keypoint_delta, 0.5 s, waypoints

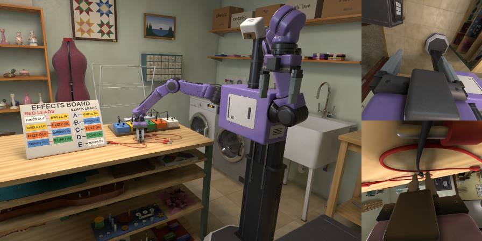R -243 530 1466, 16 67 -73, 98 0 21, 20. L 295 110 716, 0 100 0, -51 0 86, 94. Base. Camera 1413, 1 26 97, 100 -3 0

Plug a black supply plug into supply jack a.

R500495500519500504480500496 L500500500
